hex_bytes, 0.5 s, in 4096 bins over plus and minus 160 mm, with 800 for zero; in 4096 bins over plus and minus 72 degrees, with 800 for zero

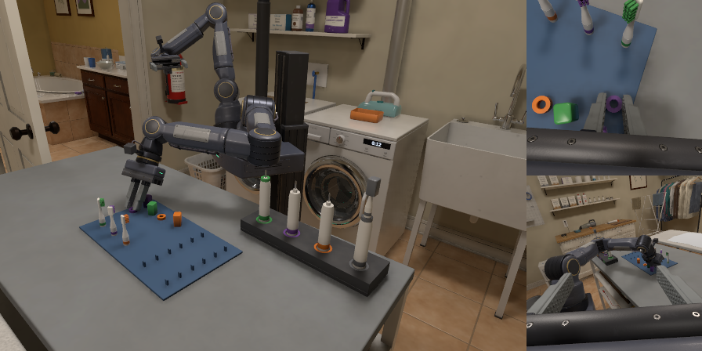R -364 168 1457, 41 7 -91, -91 8 -41, 110. L -349 477 869, -25 84 -49, -89 0 45, 20. Base. Camera 502, 1 40 92, 100 -3 0

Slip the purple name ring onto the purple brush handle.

8008008008008008000008E278E67B800800800FF8800800800
